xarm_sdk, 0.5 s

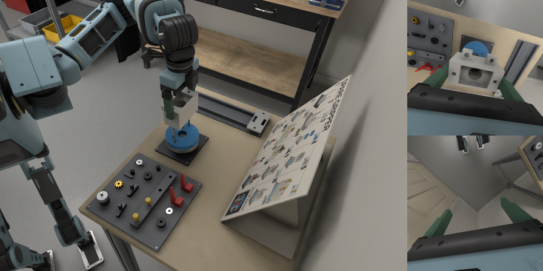R 429 -54 1186, 0 0 -100, 0 100 0, 110. L 238 559 1027, 0 0 -100, -52 86 1, 100. Base. Camera 784 299 1554, -58 35 -74, 50 87 3
right.set_servo_cartesian([428.6, -54.2, 1186.1, 180.0, 0.0, 180.0])
right.set_gripper_position(850)
left.set_servo_cartesian([237.8, 558.8, 1026.7, 179.7, 0.0, -148.9])
left.set_gripper_position(772)
base.move(0.0, 0.0, 0.0)

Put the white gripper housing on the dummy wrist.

right.set_servo_cartesian([428.6, -54.5, 1186.1, 179.9, 0.0, 179.9])
left.set_servo_cartesian([236.8, 558.6, 1017.0, 179.7, 0.0, -148.8])
left.set_gripper_position(688)
base.move(-0.1, 0.1, 0.0)
